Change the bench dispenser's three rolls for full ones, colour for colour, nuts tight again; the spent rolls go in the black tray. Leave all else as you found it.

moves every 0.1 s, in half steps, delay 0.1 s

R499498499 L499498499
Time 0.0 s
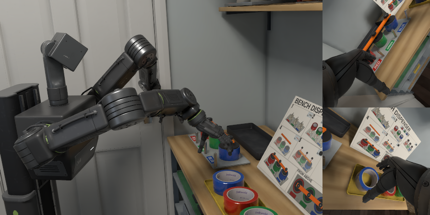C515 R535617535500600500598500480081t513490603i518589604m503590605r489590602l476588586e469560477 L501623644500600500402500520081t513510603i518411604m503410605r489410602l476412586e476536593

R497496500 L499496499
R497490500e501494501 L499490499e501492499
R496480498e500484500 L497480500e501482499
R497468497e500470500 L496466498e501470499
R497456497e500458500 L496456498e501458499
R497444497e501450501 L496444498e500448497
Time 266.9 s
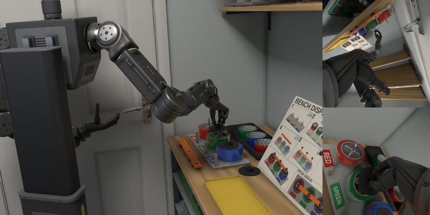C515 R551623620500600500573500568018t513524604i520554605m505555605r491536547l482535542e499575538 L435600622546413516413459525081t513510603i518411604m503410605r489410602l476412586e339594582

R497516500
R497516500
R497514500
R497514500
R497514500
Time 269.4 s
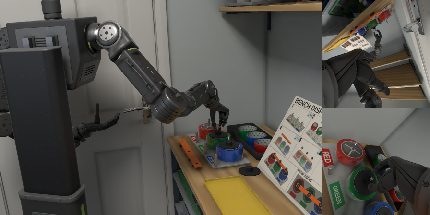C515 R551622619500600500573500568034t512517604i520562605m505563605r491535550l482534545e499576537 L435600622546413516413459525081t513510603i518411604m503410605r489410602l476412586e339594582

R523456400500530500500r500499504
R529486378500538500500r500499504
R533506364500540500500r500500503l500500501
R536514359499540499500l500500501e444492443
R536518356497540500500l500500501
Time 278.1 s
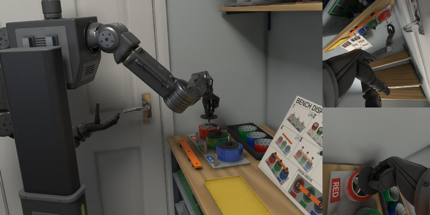C515 R545619652500600500553500585018t514525604i520556605m506555605r491536547l482535543e509574561 L435600622546413516413459525081t513510603i518411604m503410605r489410602l476412586e339594582

R496508496
R496510496
R496512496
R496514496
R497514497
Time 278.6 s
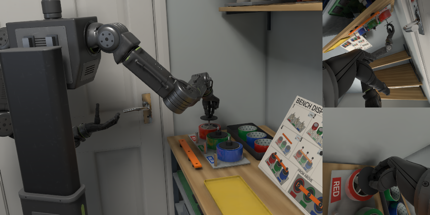C515 R545621652500600500553500585018t514525604i520556605m506555605r491536547l482535543e509575561 L435600622546413516413459525081t513510603i518411604m503410605r489410602l476412586e339594582

R497514497
R499514499
R499514499
R497514500
R496514498
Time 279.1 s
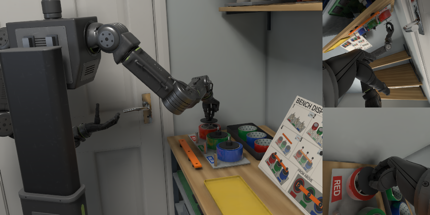C515 R545624651500600500553500585018t514525604i520556605m506555605r491536547l482535543e508576561 L435600622546413516413459525081t513510603i518411604m503410605r489410602l476412586e339594582

R496514498
R497514497
R499514499
R499514499
R497514500
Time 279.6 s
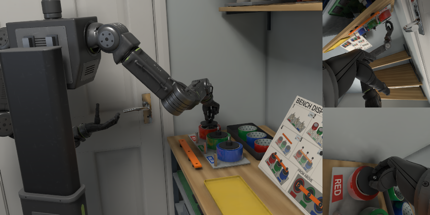C515 R545627651500600500553500585018t514525604i520556605m506555605r491536547l482535543e507577561 L435600622546413516413459525081t513510603i518411604m503410605r489410602l476412586e339594582

R497514500
R497512500
hold
R497504497
hold
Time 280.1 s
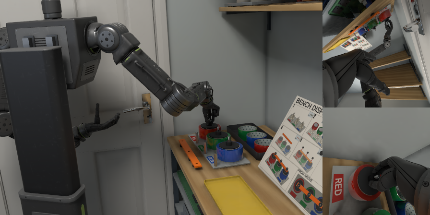C515 R545630651500600500553500585018t514525604i520556605m506555605r491536547l482535543e506577562 L435600622546413516413459525081t513510603i518411604m503410605r489410602l476412586e339594582

hold
hold
hold
R497498500t501516495i498491498m499493497
R497496500t500507498i499496499m500497499
R497494500t500499500i501500500m501500500
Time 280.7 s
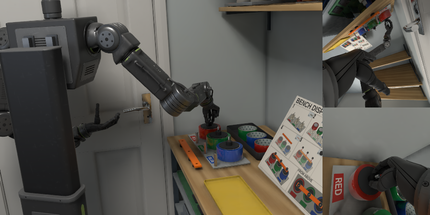C515 R545630651500600500553500585018t514525604i520556605m506555605r491536547l482535543e506578562 L435600622546413516413459525081t513510603i518411604m503410605r489410602l476412586e339594582

Rt500499500i500501500m501501500
R499494499t500499500i500502500m500502500
R499488499t500501500i499500500m499500500
R499466499t500499500i500501500m500501500
R496442496t500493500i500507500m500507500r500500501l500500501
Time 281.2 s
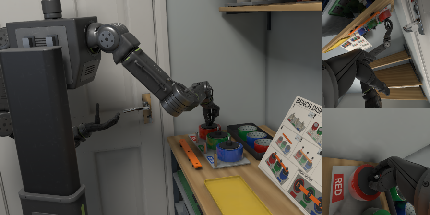C515 R545630651500600500553500585023t513522604i520558605m506557605r491536547l482535543e506577562 L435600622546413516413459525081t513510603i518411604m503410605r489410602l476412586e339594582

R487422482500502500500t500491500m500508500r500499504l501498502
R476418465500508500500t500493500r500499503l500498505
R467440449500520500500r500499505l500499503
R460468436500534500500r500500503l500500502
R452498424500544500500l501500501
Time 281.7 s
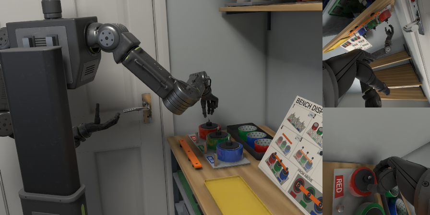C515 R543618648500600500556500583038t513515604i520565605m506565605r491535551l482533547e508575556 L435600622546413516413459525081t513510603i518411604m503410605r489410602l476412586e339594582

R448516414499552499500r500500502l501500501
R443528406499554499500l500500501
R440532400499556499500l500500501
R438536397500554500500r500500501l500500501
R438538397500554500500l500500501
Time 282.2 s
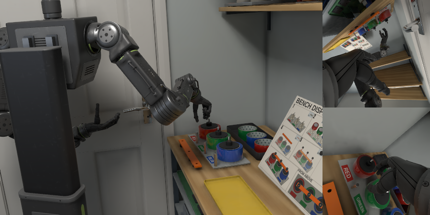C515 R534620632500600500578500562038t513514604i520565605m505565605r491535554l482533548e496580544 L435600622546412516413459525081t513510603i518411604m503410605r489410602l476412586e339594582

R438538397499554501500r500499501l500500501
R439538398497554500500e397518448
R444538407497552500500l501500501e403514456
R451540420499548499500e412510467
R461550440499534499500
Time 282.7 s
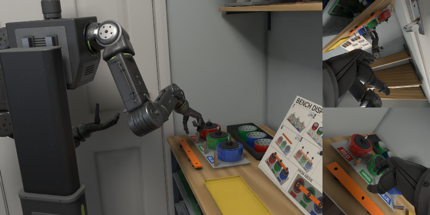C515 R523627613500600500595500532038t513514604i520565605m505565605r491534555l482533550e477585533 L435600622546412516412459525081t513510603i518411604m503410605r489410602l476412586e339594582

R473560459
R484558477
R492548488
R496530496500502500500
hold
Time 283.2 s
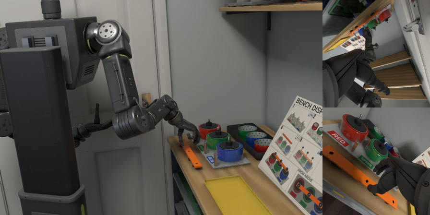C515 R518636605500600500598500517038t513514604i520565605m505565605r491534555l482533550e467586530 L435599622546412516412459525081t513510603i518411604m503410605r489410602l476412586e339594582

hold
hold
hold
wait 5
R500514500t499501500i500498500m500498500
R501528501t500504500
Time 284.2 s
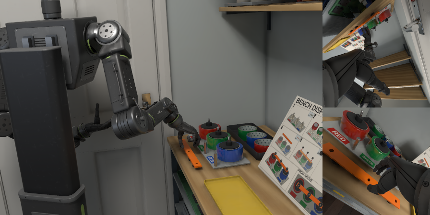C515 R518639605500600500599500517038t513514604i520565605m505565605r491534555l482533550e467586531 L435600622546412516412459525081t513510603i518411604m503410605r489410602l476412586e339594582

R500538503t500501500
R499536501t500505500i499498500m500498500
R499524501501500501500t500499500i499500500m499500500
Rm500501500
Ri500501500m500501500
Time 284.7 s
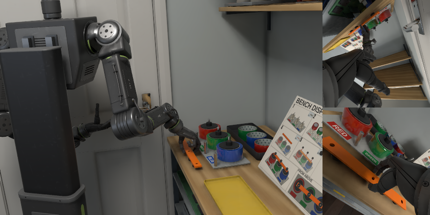C515 R518644606500600500599500517033t513517604i519563605m505562605r491534555l482533550e466587532 L435600622546413516413459525081t513510603i518411604m503410605r489410602l476412586e339594582

Rt500502500i501497500m500497500
Rt500508500i501492500m500491500
Rt500511500i500488500m500488500
Rt500504500i500496500m500497500
Rt500504499i499500499m500500499r500500499l500500499
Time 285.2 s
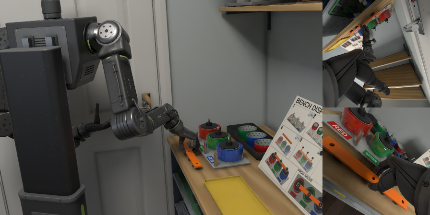C515 R518645606500600501599500517025t513519605i520557606m505556606r491534555l482533550e466587532 L435600622546412516412459525081t513510603i518411604m503410605r489410602l476412586e339594582

Rt501511497i499498498m500498497r500500497l500500498
Rt501515496i499495498m500495497
Rt501513497l501500498
Rt501513497i499492499m500492498r500500498l501501498
Rr500500498
Rr500500498l500500498
Rt501514496r500500498l500500498
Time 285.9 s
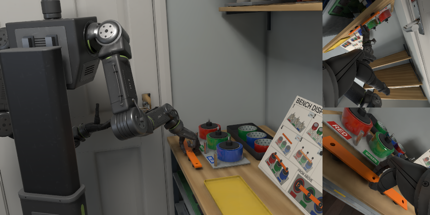C515 R518645606499600501599500517024t513521604i520557605m506557605r491534551l482534546e466587532 L435600622546412516412459525081t513510603i518411604m503410605r489410602l476412586e339594582

hold
R499496499r500501498l500500498
R499474499
R501448501e513492491
R512416508r500501498l500501499e527490494
R529396514e544492503
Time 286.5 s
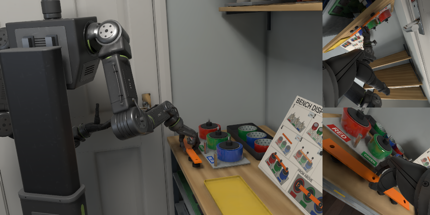C515 R518641606499600501599500517023t513521604i520557606m506557605r492534549l482534544e466587532 L435600622546412516412459525081t513510603i518411604m503410605r489410602l476412586e339594582

R556398525e561496520
R581410537499500499500e531526564
R601426548e472562635
R611438553499498499500e437576694
R610448551e443562718
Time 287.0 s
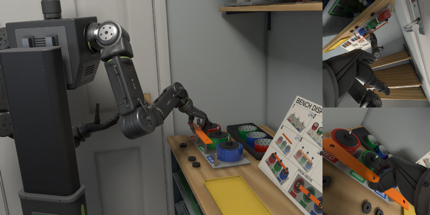C515 R531623611500600501599500517023t513521604i520557606m506557605r492535547l482535543e472589538 L435599622546413516413459525081t513510603i518411604m503410605r489410602l476412586e339594582

R603458550e477534703
R585478542e505510650
R565500532e519498594
R542516519
R521524508
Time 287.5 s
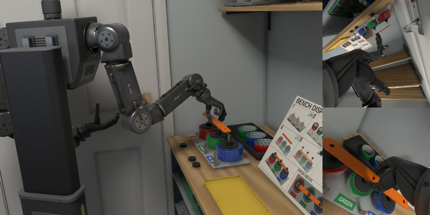C515 R549618620500600500598500518023t513521604i520557606m506557605r492535547l482535543e468597572 L435600623546413516413459525081t513510603i518411604m503410605r489410602l476412586e339594582

R508518503
R500510500500500500500
hold
hold
R499500499
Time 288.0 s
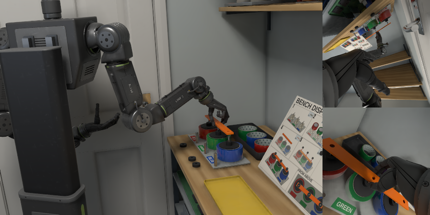C515 R551621621500600500598500518023t513521604i520557606m506557605r492535547l482535543e469596574 L435600622546413516413459525081t513510603i518411604m503410605r489410602l476412586e339594582

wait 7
R497500497
R497502494503498500500
R497506494506498500500
R497508494
R499512496506500500500
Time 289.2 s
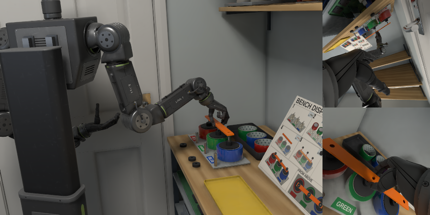C515 R551622620499600501598500518023t513521604i520557606m506557605r492535547l482535543e469596573 L435600622546413516413459525081t513510603i518411604m503410605r489410602l476412586e339594582

R497514497
R497514497
R497514500
R499514499
R499514499
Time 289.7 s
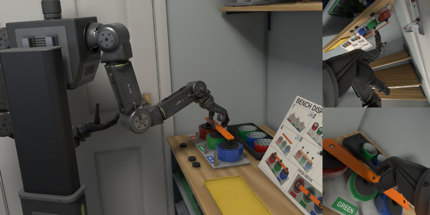C515 R551625620499600503598500518023t513521604i520557606m506557605r492535547l482535543e468597572 L435600622546413516413459525081t513510603i518411604m503410605r489410602l476412586e339594582

R499514499
R497514500
R497514500e505500487
Re506500486
hold
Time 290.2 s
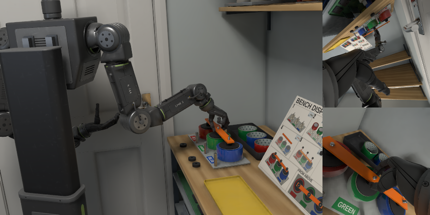C515 R551627620500600503598500518023t513521604i520557606m506557605r492535547l482535543e467597572 L435600622546413516413459525081t513510603i518411604m503410605r489410602l476412586e339594582

R499498499e497500503
hold
hold
hold
hold
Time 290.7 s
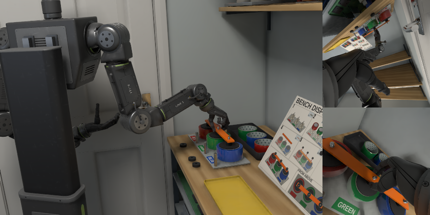C515 R551627620499600503598500518023t513521604i520557606m506557605r492535547l482535543e467597571 L435600622546413516413459525081t513510603i518411604m503410605r489410602l476412586e339594582

hold
Rt501509498i500495499m499495499r500501500
R497496500t500502500i500499500m500499500r500501500
R497494500t500499500i500501500m500501500r500499500
Rt500499500i500502500m500501500r500499500
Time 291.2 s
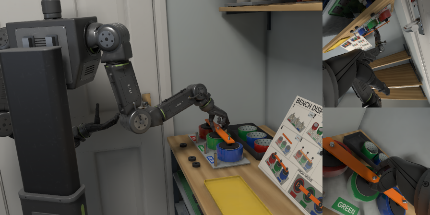C515 R551627620499600503598500518025t513520604i520558606m505558606r492536547l482535543e467597572 L435600622546413516413459525081t513510603i518411604m503410605r489410602l476412586e339594582

R499494499t500498500i500502500m500502500
R499490499i500502500
R499474499
R497456500m500501500r500500502l500500502
R497448500r500499503l500499503
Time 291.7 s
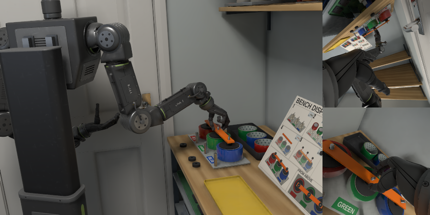C515 R551625620499600503598500518030t512518604i520561606m506560606r492535547l482535543e468596572 L435600622546413516413459525081t513510603i518411604m503410605r489410602l476412586e339594582

R497454500l501498503
R499468499r500499505l501499504
R499482499l500500503
Rl500500503
Rr500500502
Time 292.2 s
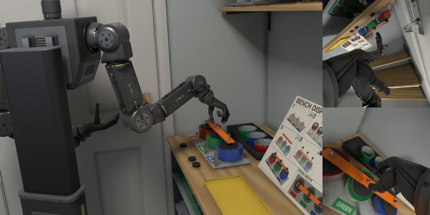C515 R551618620499600503598500518030t512518604i520561606m506561606r492533554l482533548e469596573 L435600622546413516413459525081t513510603i518411604m503410605r489410602l476412586e339594582

hold
Rl500500501
hold
Rt500497501i499504501m499497498
Rt500488501i498514501m499485488
Rt500479501i495522500m499479474
Rt500476498i495523497m500480463
Rt501482498i495515497
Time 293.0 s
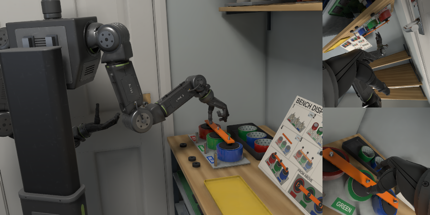C515 R551618620499600503598500518045t512503606i517578607m504542587r492533555l482533550e469596573 L435600622546413516413459525081t513510603i518411604m503410605r489410602l476412586e339594582

Rt500490498
Rm501499495
Rm500501496
R496498496t500502501i499497501m500501497
R485490481499496499500t500508501i499491501
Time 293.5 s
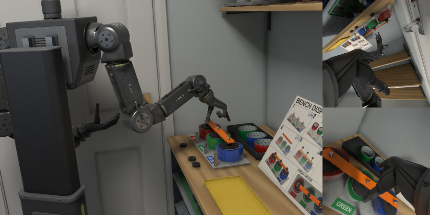C515 R551618620499600503598500518060t512490603i513588604m505536564r492533555l482533550e469596573 L435600622546413516413459525081t513510603i518411604m503410605r489410602l476412586e339594582

R471486459499490499500t500511501i500488501
R451496429499480499500t500511501i500488500e475500393
R433512401497472500500i500489500e472484330
R420528383497466500500t500504499i500495500e473460285
R413536373497464500500t500504498i500495500e473430267
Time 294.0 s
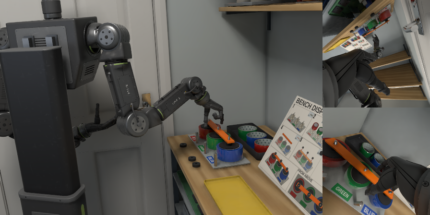C515 R544618610500600502596499528038t513503606i512571605m505537563r492533555l482533550e466596561 L435600623546412516412459525081t513510603i518411604m503410605r489410602l476412586e339594582

R409540372497462500500t500507499i500496500e476398270
R409544375499462501500t501500500i500497500e478374287
R413552382497464503500t500505500i500491499m500500499r500500499l501500499e469374327
R421560393498468504500i500499500m500500499r500500501l501500500e463392374
R442570423500478503500m501500500e466432428
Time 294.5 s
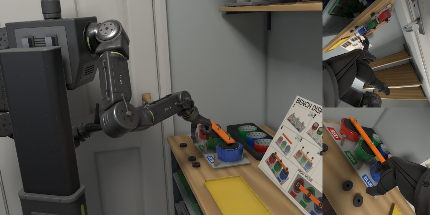C515 R528627586501600500587499550030t513508605i513564605m505537562r492533555l482533550e460580520 L435599622546412516412459525081t513510603i518411604m503410605r489410602l476412586e339594582

R464574452t500503500m500500501l500500501e476470471
R483566478500494500500e486496497
R492552491e493508507
R497532497e497508508
hold
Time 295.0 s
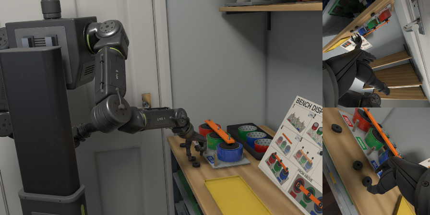C515 R522639578500600500583500556027t513512605i512566605m505537563r492533556l482533550e455572512 L435600622546412516413459525081t513510603i518411604m503410605r489410602l476412586e339594582

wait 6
R500498503
hold
hold
hold
R500516503t500502500i500498500
R501532504t500505499i501495499m500500499r500500499l500500499
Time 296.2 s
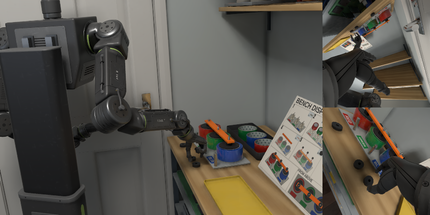C515 R522640578500600500582500557027t513512605i512566605m505537563r492533556l482533550e455573513 L435599622546412516412459525081t513510603i518411604m503410605r489410602l476412586e339594582

R501540504t500502500i500499500
R500536503
R499526501
Rm500500501l500500501
Rr500500501
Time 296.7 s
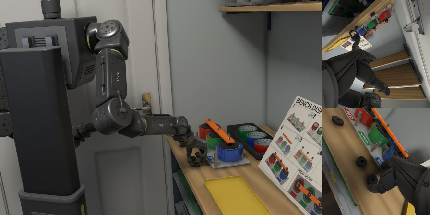C515 R523646579500600500582500557024t513514604i513565605m505537562r492533555l482533549e456575515 L435600622546413516413459525081t513510603i518411604m503410605r489410602l476412586e339594582

Rt500502500i500497500
Rt500508500i500491500
Rt500502500i500497500
Rt500507499i501493499m500500499r500501499l500500499
Rt500501500i500497500
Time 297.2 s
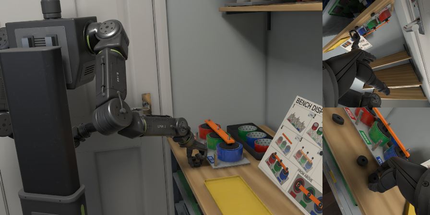C515 R523647579500600500582500557017t513518605i513560606m505537563r492533556l482533550e456576515 L435600622546412516412459525081t513510603i518411604m503410605r489410602l476412586e339594582

Rt500507499i500491499
Rt501512497i501487497m500500497r500500497l501500498
Rt501515496i502485495
Rt501515496m500500497l501500498
Rt501516496i502485496m500500497r500500498l500500498
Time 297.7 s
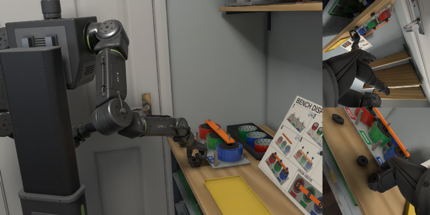C515 R523647579500600500582500557015t513520604i513557605m505537560r492534553l482533548e456576515 L435599622546412516412459525081t513510603i518411604m503410605r489410602l476412586e339594582

Rr500500498l500500498
Ri502485496m500500497r500500498l500500498
hold
Rm500500498r500500498l500501498
Rm500500498r500500498
R499494501
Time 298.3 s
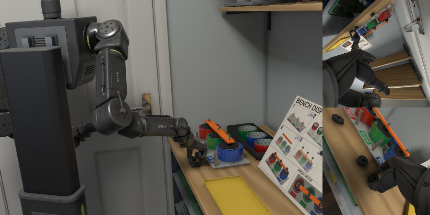C515 R523647579500600500582500557014t513520604i512557605m505537555r492534550l482534545e456576515 L435599622546412516412459525081t513510603i518411604m503410605r489410602l476412586e339594582

R499472501
R501444501m500501499r499501499l500501499
R510410505
R524390508
R552386518500504500500
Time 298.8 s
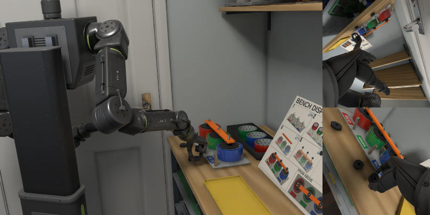C515 R523639579501600500583500556015t513520604i512557605m505537553r491535548l482535543e456574513 L435600622546412516412459525081t513510603i518411604m503410605r489410602l476412586e339594582

R580398525500508500500r500501499
R606414533500510500500
R622430538500512500500
R624442538500512500500
R619452537500512500500
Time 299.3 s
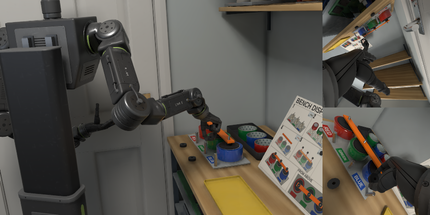C515 R540621584500600500585500552015t513520604i512557605m505538553r491535547l482535543e470571513 L435599622546413516413459525081t513510603i518411604m503410605r489410602l476412586e339594582

R598472530
R573492523
R542512513499504499500
R521520508
R507516502
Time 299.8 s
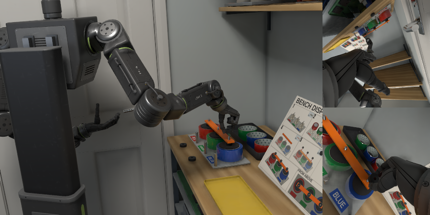C515 R556618588499600500588501548015t512520604i512557605m505538553r491535547l482535543e486572521 L435600622546413516413459525081t513510603i518411604m503410605r489410602l476412586e339594582

hold
R497504500501500499500
hold
hold
hold
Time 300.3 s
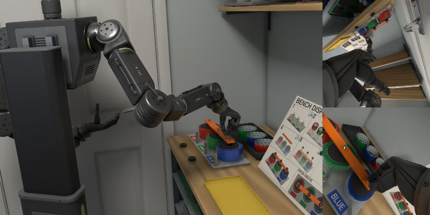C515 R557620589500600500588500548015t512520604i512557605m505538553r491535547l482535543e486573522 L435600622546413516413459525081t513510603i518411604m503410605r489410602l476412586e339594582

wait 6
R499500501
R496504501
R496508501
R496512501
R496512501
R499514501
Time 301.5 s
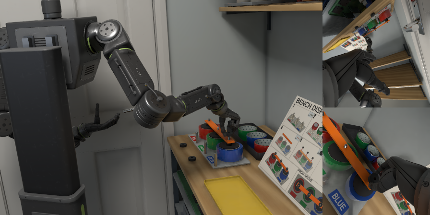C515 R557622589500600500588500548015t512520604i512557605m505538553r491535547l482535543e485574522 L435600622546413516413459525081t513510603i518411604m503410605r489410602l476412586e339594582

R499514501
R499512501
hold
hold
hold
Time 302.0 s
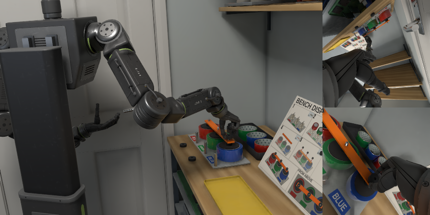C515 R557624589500600500588500548015t512520604i512557605m505538553r491535547l482535543e485574523 L435600622546413516413459525081t513510603i518411604m503410605r489410602l476412586e339594582

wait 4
R497496500
hold
hold
Rt501514497i502486496r500501500
Rt500507499i501494499
Rt500499500i500501500r500499500
Ri500501500r500499500
Rt500498500i500501500
Rt500498500i500502500
Rt500496500i500503500
Rt500494500i500508500m500499504r500500503l500499501
Ri500506500m500500505r500499503l500498505
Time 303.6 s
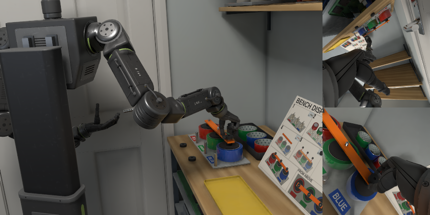C515 R556624589500600500588500548020t512517605i512561606m505538553r492535547l482535543e485574523 L435600622546413516413459525081t513510603i518411604m503410605r489410602l476412586e339594582

Rm500500505r500499506l500499504
Rm500500505l500500502
Rm500499504r500500504l500500501
Rl500500501
R497498497m500500502r500500502e503494494
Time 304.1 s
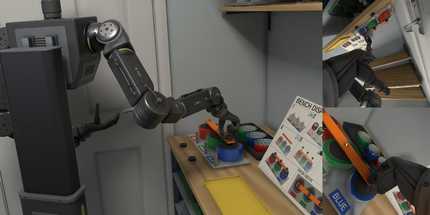C515 R556624589500600500588500548027t512512605i512566606m505537561r492534554l482534547e485574523 L435600622546413516413459525081t513510603i518411604m503410605r489410602l476412586e339594582

R493498493l500500501
R491496490l501500501
R491496487l501499502
R489496485l501500501
R491498487l500500501
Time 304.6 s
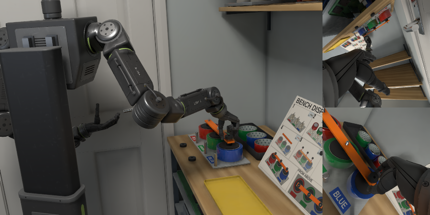C515 R556624588500600500588500548027t512512605i512566606m505537562r492534556l482533549e484573521 L435600622546412516413459525081t513510603i518411604m503410605r489410602l476412586e339594582

R492498486
R492498486
R492498483
R492498483i500496499
R489498483
